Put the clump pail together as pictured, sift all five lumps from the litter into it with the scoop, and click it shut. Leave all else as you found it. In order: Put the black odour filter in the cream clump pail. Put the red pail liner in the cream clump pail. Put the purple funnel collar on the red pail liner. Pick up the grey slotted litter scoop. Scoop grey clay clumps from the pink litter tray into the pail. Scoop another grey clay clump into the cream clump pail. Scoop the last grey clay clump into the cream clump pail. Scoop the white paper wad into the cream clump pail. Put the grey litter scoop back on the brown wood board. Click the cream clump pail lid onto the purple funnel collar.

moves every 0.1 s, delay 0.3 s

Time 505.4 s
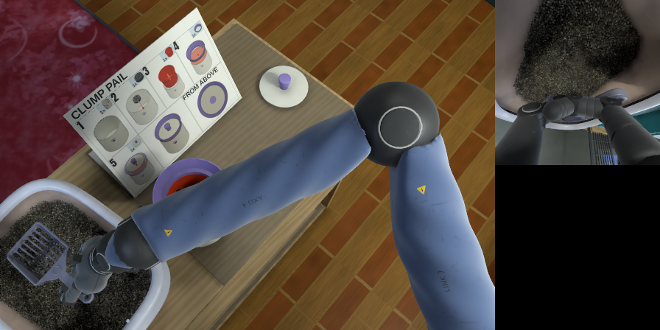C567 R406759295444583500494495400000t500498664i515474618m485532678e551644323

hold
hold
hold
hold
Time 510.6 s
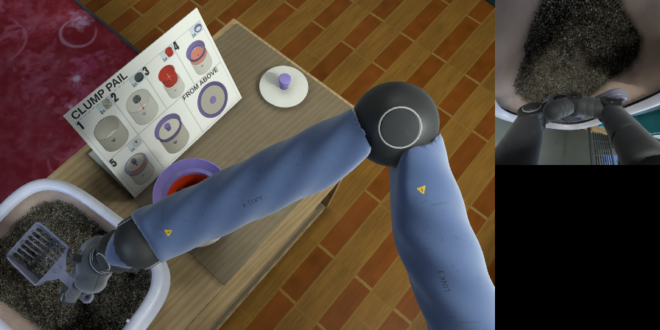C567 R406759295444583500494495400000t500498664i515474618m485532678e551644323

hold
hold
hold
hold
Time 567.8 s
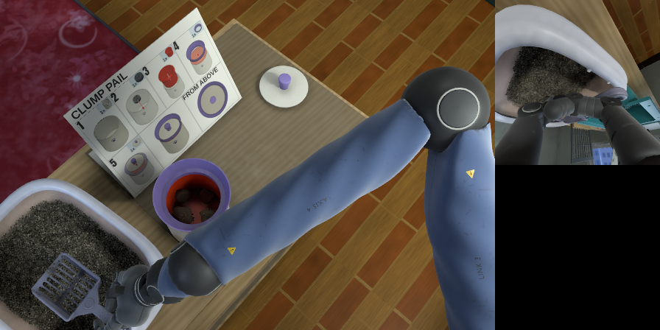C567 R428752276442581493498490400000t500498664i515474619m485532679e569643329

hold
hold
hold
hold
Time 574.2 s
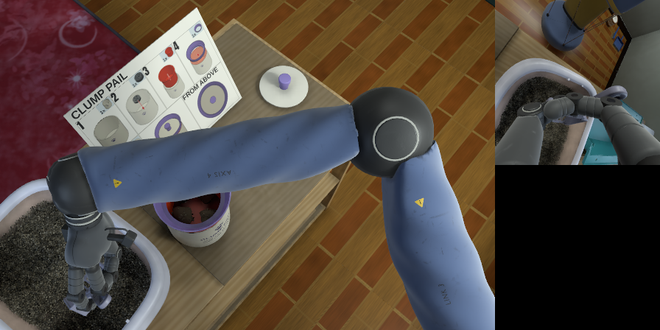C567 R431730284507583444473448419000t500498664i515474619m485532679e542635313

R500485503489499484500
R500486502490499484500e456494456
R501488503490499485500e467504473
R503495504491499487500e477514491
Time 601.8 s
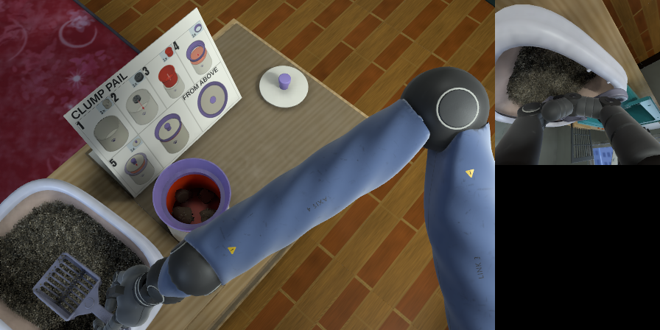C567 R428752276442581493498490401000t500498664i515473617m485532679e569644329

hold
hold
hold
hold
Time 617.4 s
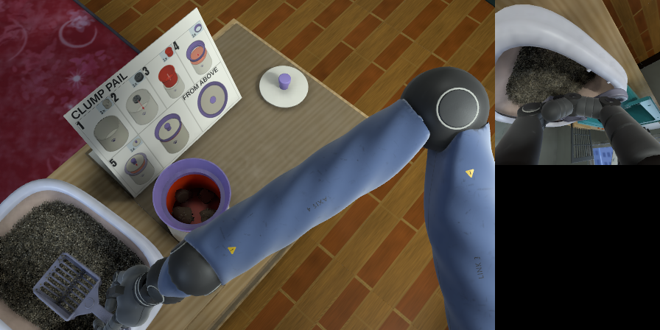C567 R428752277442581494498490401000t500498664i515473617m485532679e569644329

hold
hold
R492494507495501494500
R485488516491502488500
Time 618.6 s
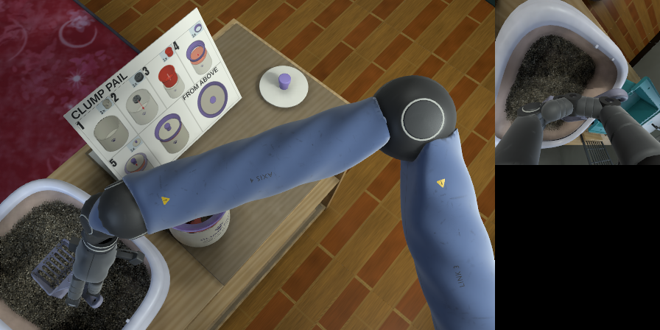C567 R417744290468591473486467407000t500498664i515473617m485532679e557643325

R482489518489502486500
R483493516491502487500
R488503512494501492500
R492514506498501496500
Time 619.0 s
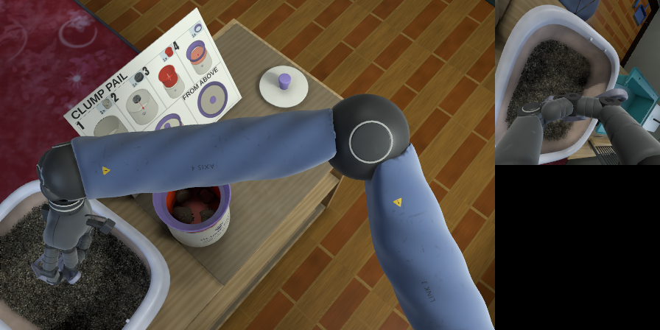C567 R410739298486589458475455414000t500498664i515473617m485532679e540644318

R498526503501501500500
R500532499504500503500
R501533498505500505500
R500528497506500506500
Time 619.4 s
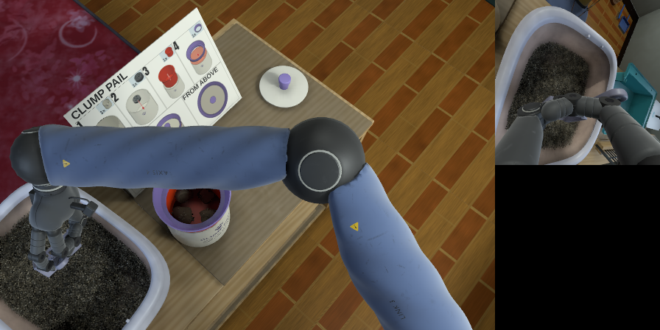C567 R406744303493587451469451418000t500498664i515473617m485532679e525648312

R500526497506500507500e513512515
R500523497507501507500e514511514
R501523497506501507500e513514515
R500524498506500508500e512514514
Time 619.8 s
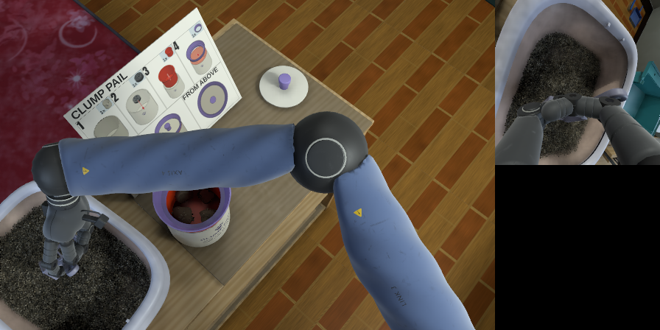C567 R406757302487590457473456414000t500498664i515473617m485532679e530654318

R498524499508500509500e512513513
R497523500509501510500e513513513
R494521501509501511500
R492519503509500511500
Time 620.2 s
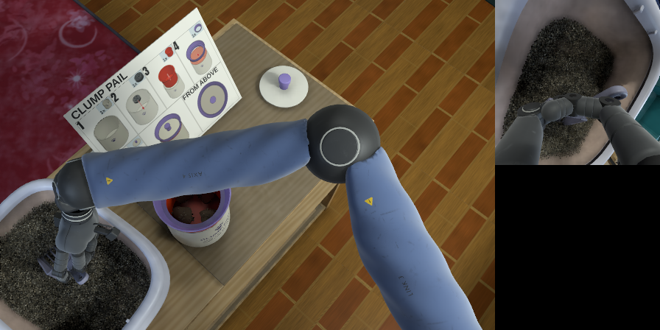C567 R405768302478591466478462410000t500498664i515473617m485532679e536658323

R489516506509500509500
R487512507508501508500
R488508503508503509500
R490505499510504511500
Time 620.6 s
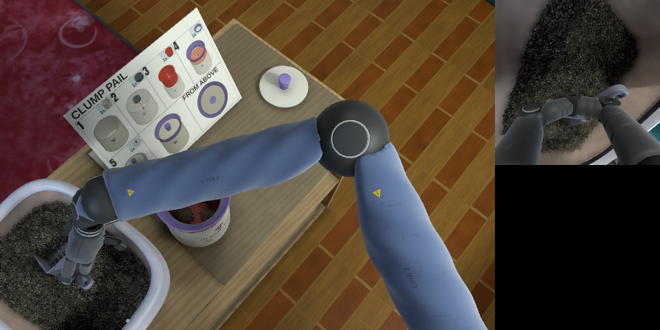C567 R402776304465591478483471406000t500499663i515473617m485533679e539662327

R492504495512505512500e505501503
R492504493513506513500e501501501
R492505493513506513500e499504501
R493506495513505513500i500503504e497506501
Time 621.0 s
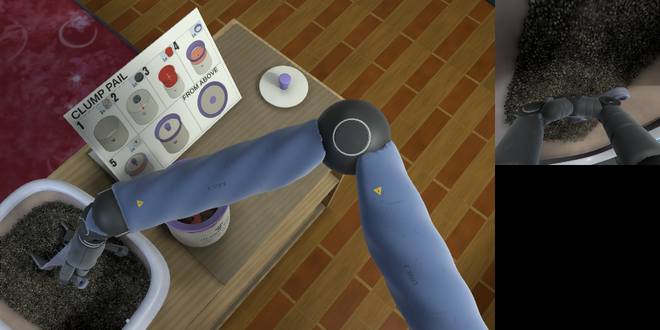C567 R398779305453588490482480404000t500499663i515473617m485533679e541664328

R494505497514503513500i500505506
R494504500514501513500i500506506
R495501500513501512500i500506505
R498496499511501511500
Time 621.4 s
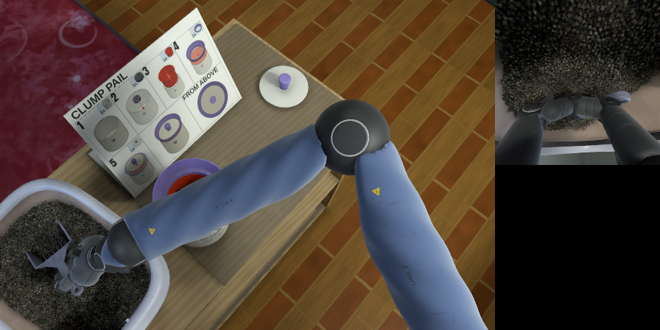C567 R395782304439579509478494403000t500499663i515474618m485533679e541664328

R501487493507500507500i500501500e501497499
R505480487
R507476484
R509477484500499500500
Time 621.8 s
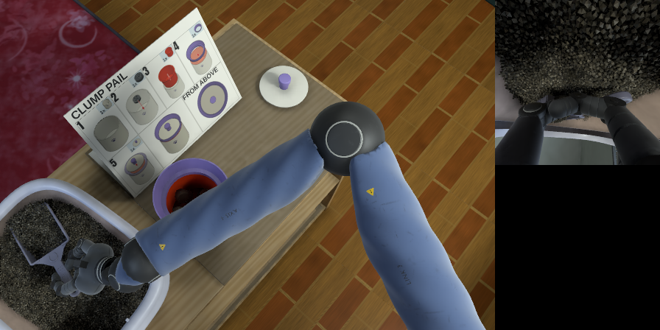C567 R393781304428566522477507403000t500500663i515479622m485534679e540666329

R513475483499497499500e513483499
R518474482498495498500e519480500
R522472480498494497500
R524472479498494497500
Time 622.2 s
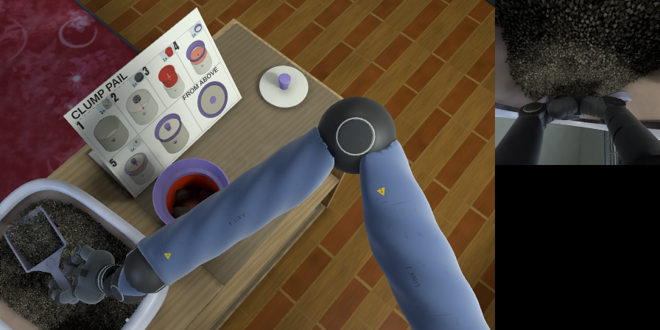C567 R397771298428566520479507403000t500500663i515478621m485534679e543658327

R526472480497494497500
R527475480497493497500e528485503
R530478479498493497500e528485502
R534482478498494497500e529488503
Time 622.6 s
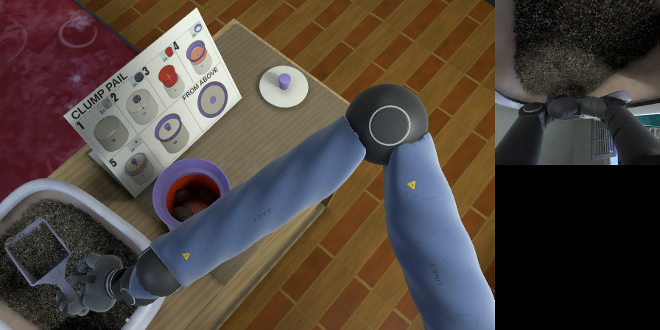C567 R407760289429570512487503401000t500500663i515478621m485534679e554650327

R537486478498495498500e530492504
R536489480499495498500e529493504
R524493486
hold
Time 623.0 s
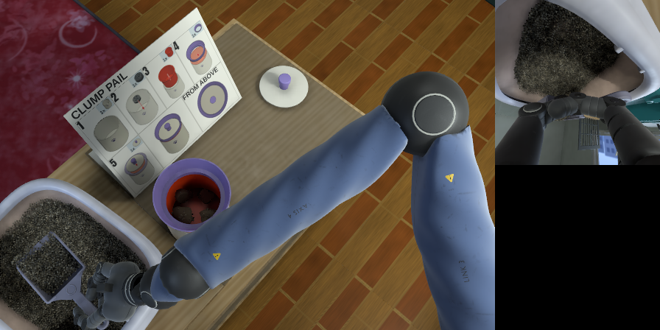C567 R420753281431573504495500400000t500500663i515478621m485534679e566643328

hold
hold
hold
hold
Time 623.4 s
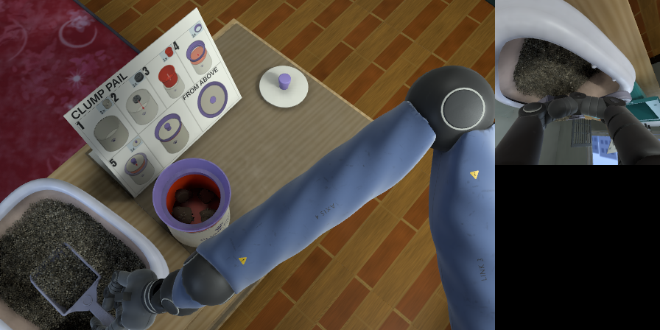C567 R426751277432573501498500400000t500500663i515478621m485534679e570642328

hold
R493499489
R490499484
R506499506500500500500e512504505
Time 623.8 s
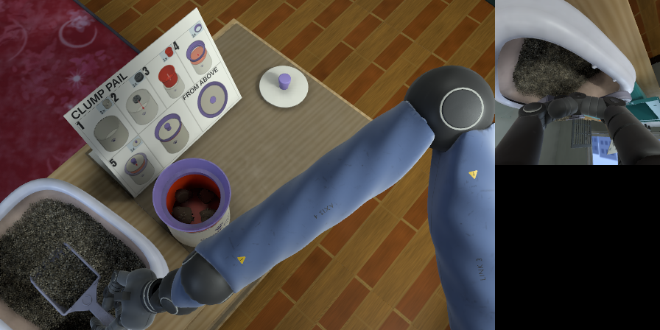C567 R426751278432574501498500400000t500500663i515478621m485534679e570642328

R523498530499500499500e540508514
R509497507497500498500e511503504
R479499465497500496500e460494486
R482501472497500495500e470495489
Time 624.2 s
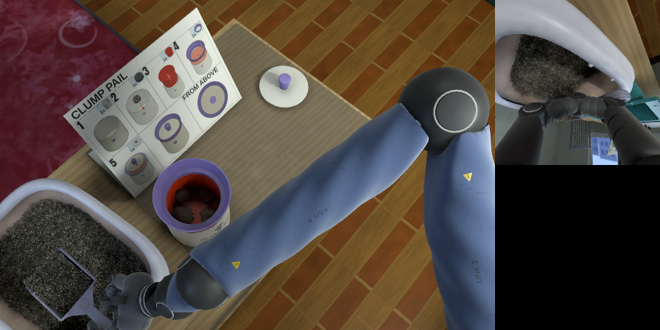C567 R427752278433574501498500400000t500500663i515478621m485533679e568641327

R516500518497500495500e528506510
R530497535497500496500
R502498494497500497500
R473500461498500497500i500495496e455494485
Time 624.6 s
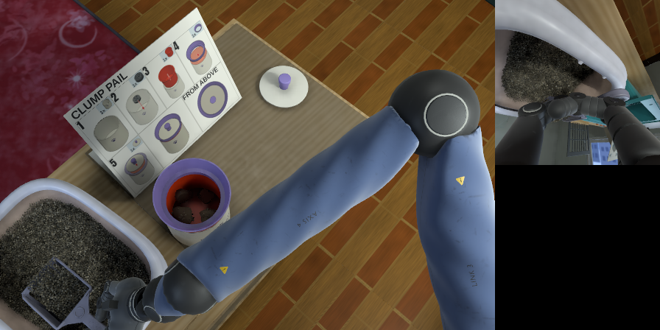C567 R424752274438578498497495400000t500499664i515478621m485533679e564640325

R490501488i500494497e490499497
R524498533i500493498e544508516
R518496519i500494498e525507511
R482498471i500497498e466498490
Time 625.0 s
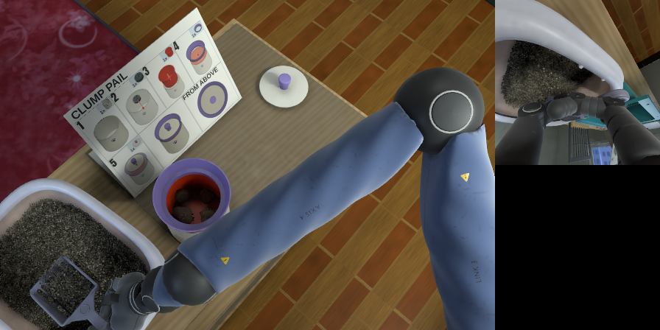C567 R425753273443582495497491400000t500498664i515474619m485533679e565640325

R479501471i500501498m500486496e469497490
R512501518e527506510
R524497530
R496497489499500501500
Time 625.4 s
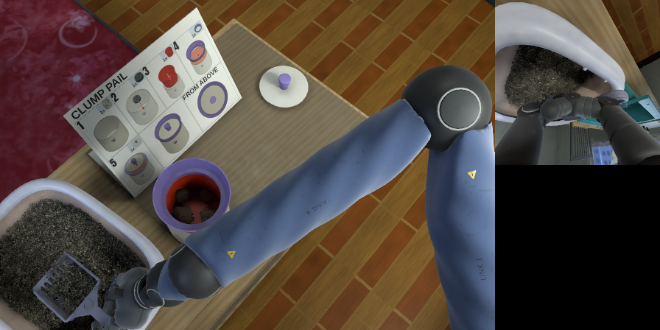C567 R425753273442581494497491400000t500498664i515471618m485532679e563640325

R475499464e460496487
R497501498i500503502e502501501
R525498533i500505503e544508516
R510497509i500506503e513505507
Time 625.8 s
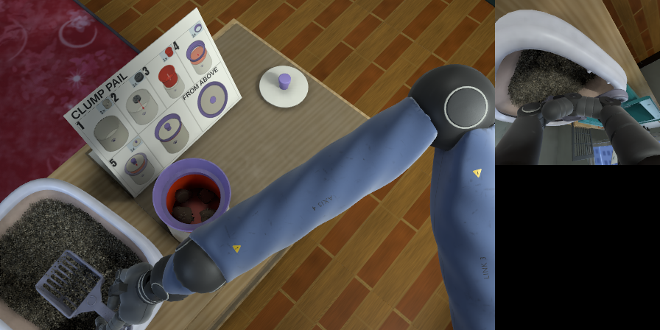C567 R425752273442581494497490401000t500498664i515473618m485532679e564640325

R477499465i500505502e460496487
R484501479i500502501e478498493
R519500527i500498499e536508514
R523496528e535509514
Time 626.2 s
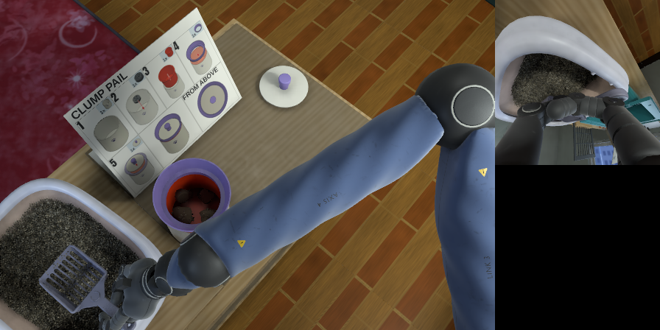C567 R427752274441581493498490401000t500498664i515478621m485532679e565640326

R492498484e482500495
R477501468
R491500489
R508498510
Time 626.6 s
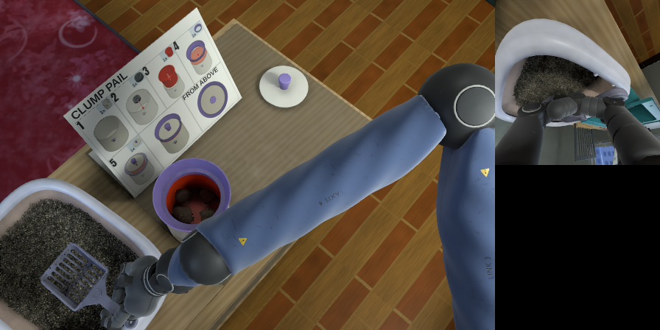C567 R429752277441581493497490401000t500498664i515477620m485532679e569641327

hold
Ri500498499
Ri500496499
R498499497i500495498
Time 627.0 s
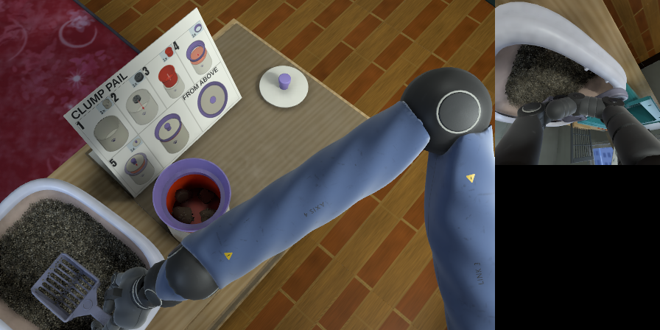C567 R428752277442581494497490400000t500498664i515476620m485532679e569641327

hold
Ri500499499
Ri500501500
hold
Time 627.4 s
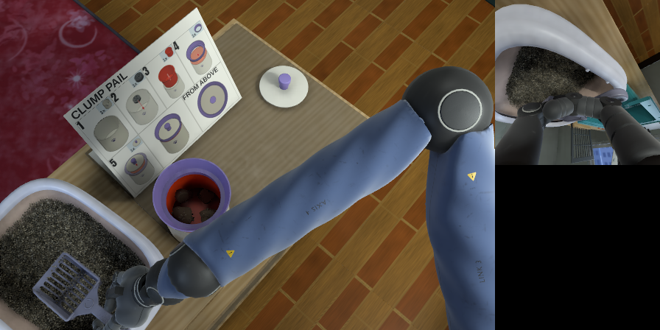C567 R428752276442581494497491400000t500498664i515472619m485532679e569641327

hold
hold
hold
hold
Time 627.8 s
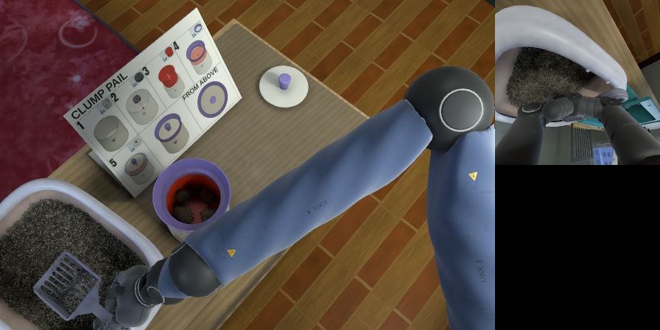C567 R428752276442581494497491400000t500498664i515473619m485532679e569641327

hold
hold
hold
hold
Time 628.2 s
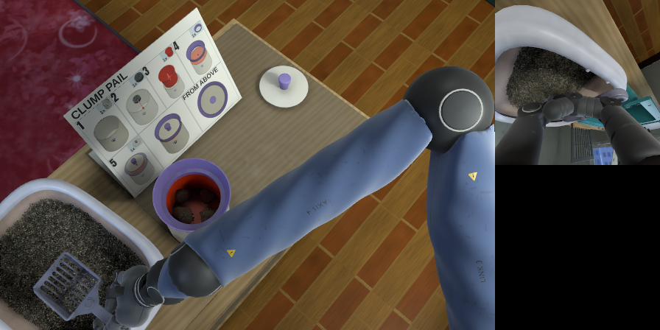C567 R428752276442581494497491400000t500498664i515473619m485532679e569641327

hold
hold
hold
hold
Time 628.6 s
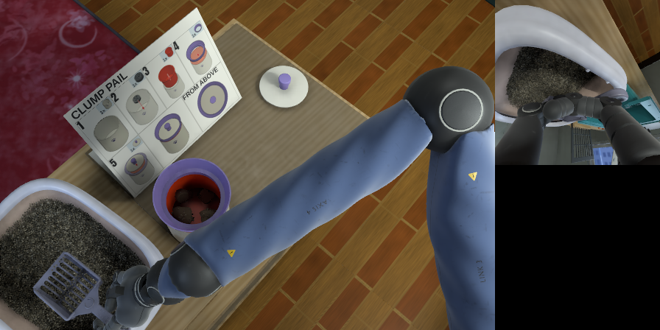C567 R428752276442581494497491400000t500498664i515473619m485532679e569641327

hold
hold
hold
hold
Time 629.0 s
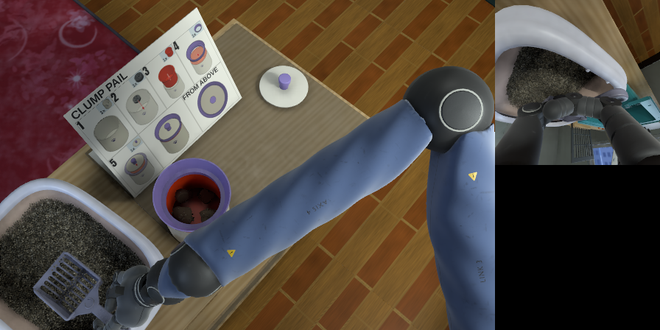C567 R428752276442581494497491400000t500498664i515473619m485532679e569641327

hold
hold
hold
hold
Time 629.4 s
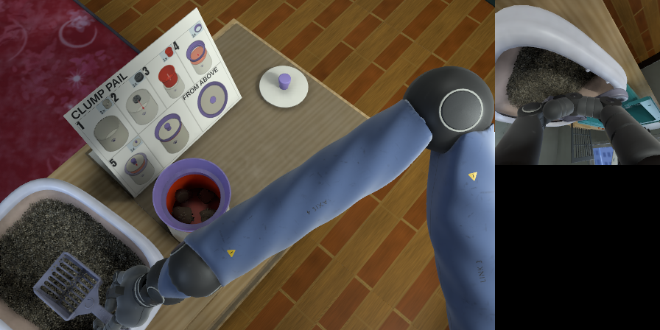C567 R428752276442581494497491400000t500498664i515473619m485532679e569641327

hold
hold
hold
hold
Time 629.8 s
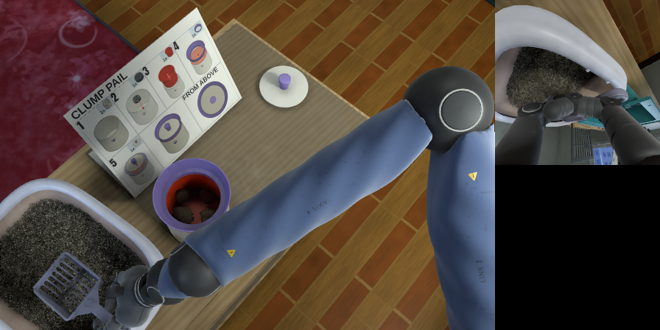C567 R428752276442581494497491400000t500498664i515473619m485532679e569641327

hold
hold
hold
hold
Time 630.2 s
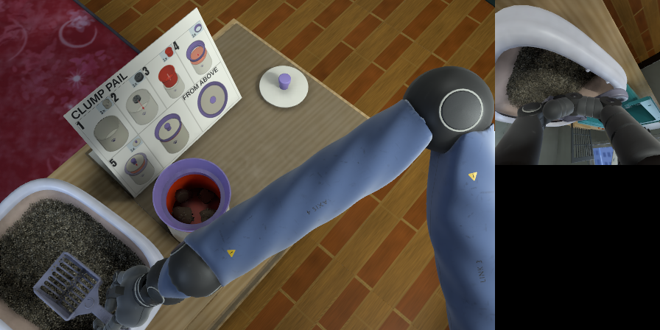C567 R428752276442581494497491400000t500498664i515473619m485532679e569641327

hold
hold
hold
hold
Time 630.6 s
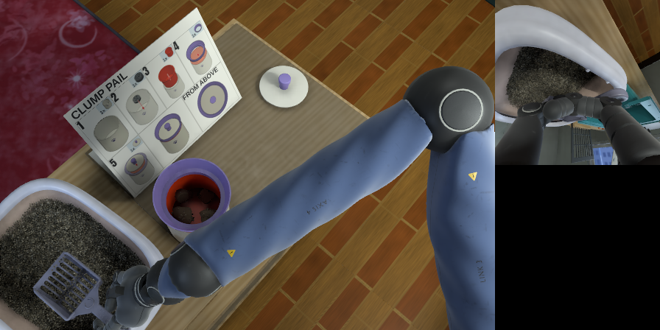C567 R428752276442581494497491400000t500498664i515473619m485532679e569641327

hold
hold
hold
hold
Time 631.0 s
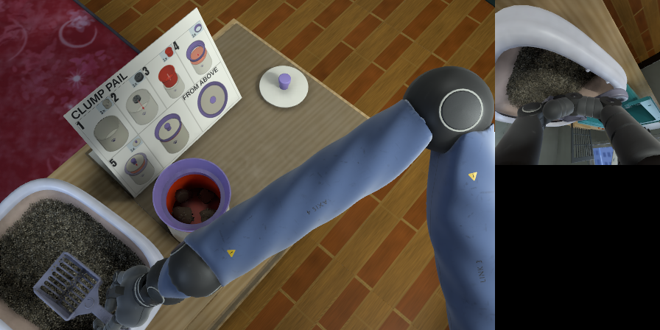C567 R428752276442581494497491400000t500498664i515473619m485532679e569641327

hold
hold
hold
hold
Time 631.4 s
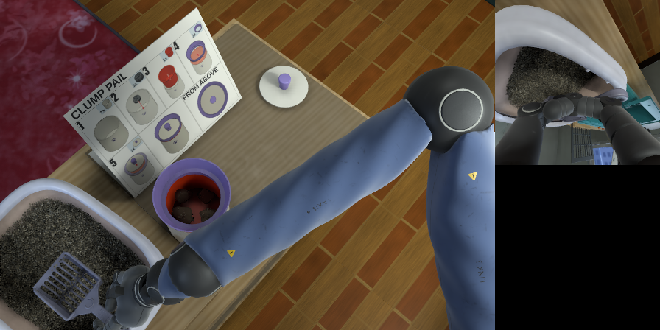C567 R428752276442581494497491400000t500498664i515473619m485532679e569641327

hold
hold
hold
hold
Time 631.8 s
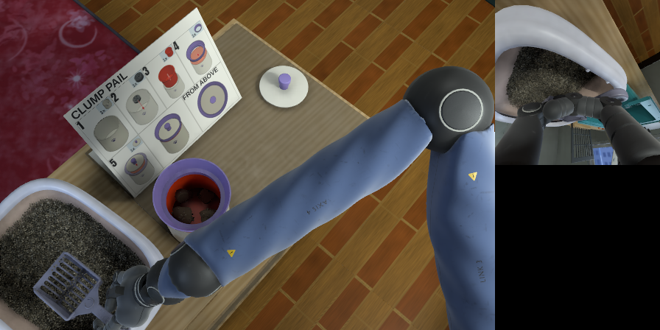C567 R428752276442581494497491400000t500498664i515473619m485532679e569641327

hold
hold
hold
hold
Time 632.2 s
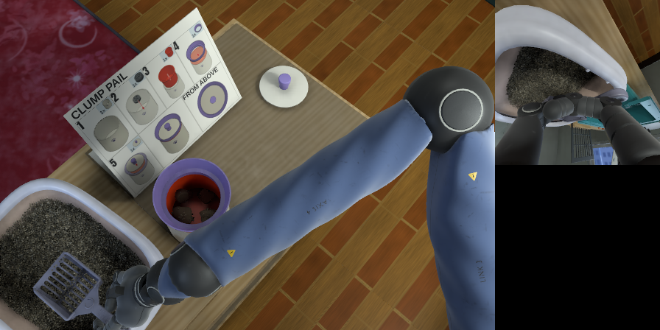C567 R428752276442581494497491400000t500498664i515473619m485532679e569641327

hold
hold
hold
hold
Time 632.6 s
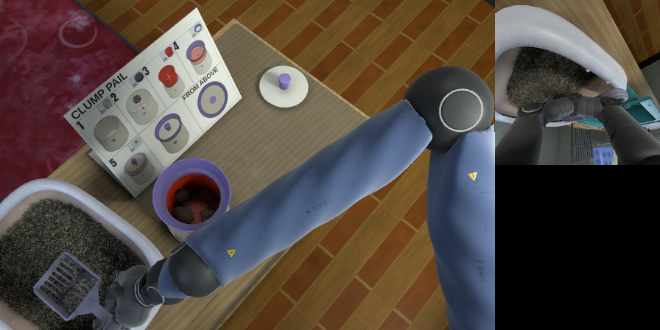C567 R428752276442581494497491400000t500498664i515473619m485532679e569641327

hold
hold
hold
hold
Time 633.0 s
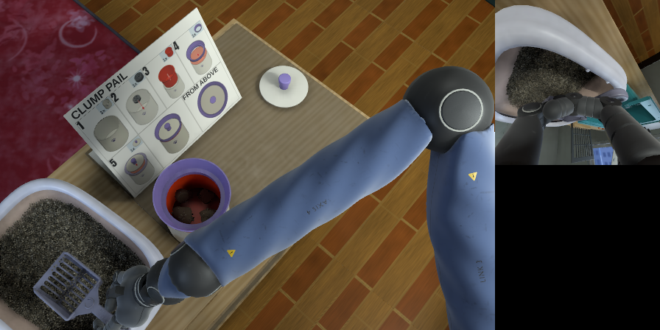C567 R428752276442581494497491400000t500498664i515473619m485532679e569641327

hold
hold
hold
hold
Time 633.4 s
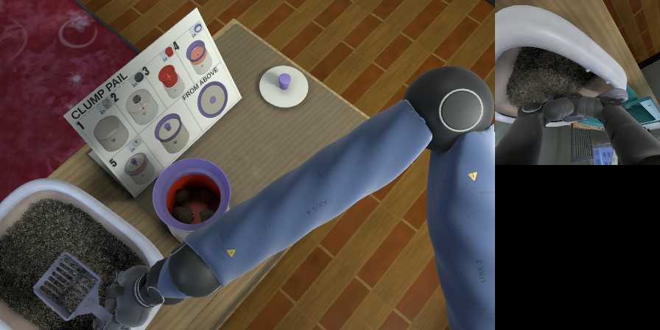C567 R428752276442581494497491400000t500498664i515473619m485532679e569641327

hold
hold
hold
hold
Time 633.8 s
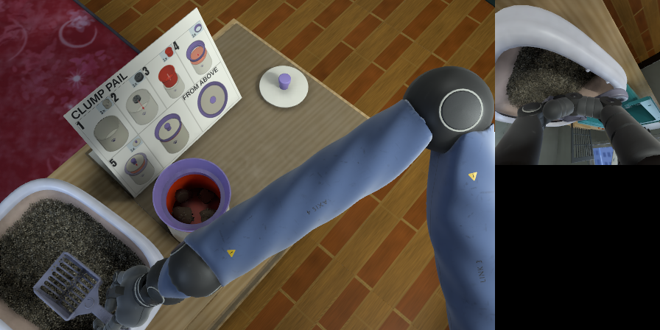C567 R428752276442581494497491400000t500498664i515473619m485532679e569641327

hold
hold
hold
hold
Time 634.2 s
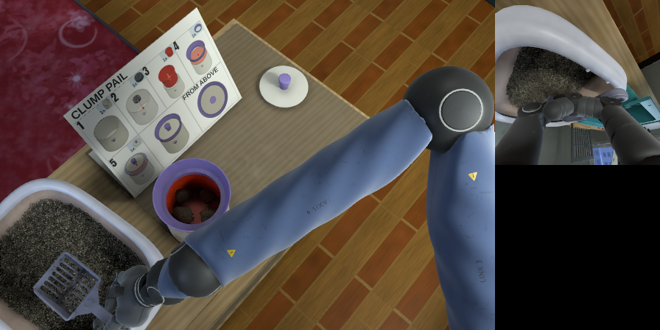C567 R428752276442581494497491400000t500498664i515473619m485532679e569641327

hold
hold
hold
hold
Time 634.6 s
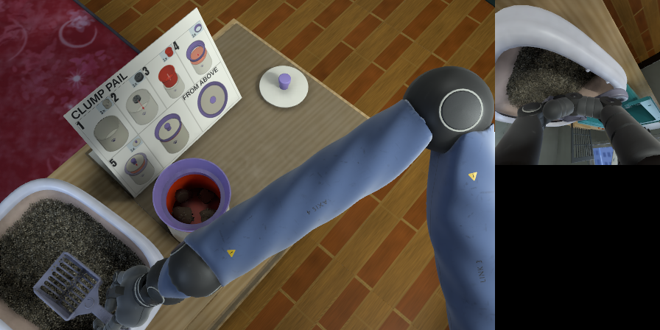C567 R428752276442581494497491400000t500498664i515473619m485532679e569641327

hold
hold
hold
hold
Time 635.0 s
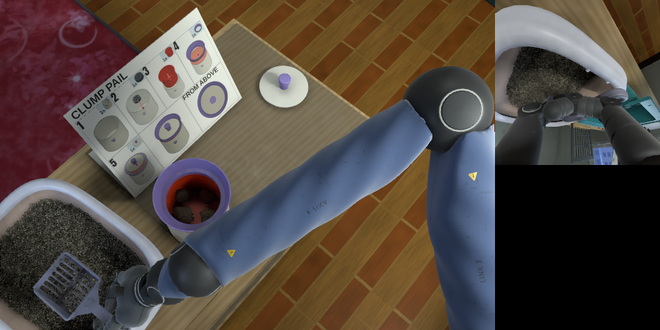C567 R428752276442581494497491400000t500498664i515473619m485532679e569641327

hold
hold
hold
hold
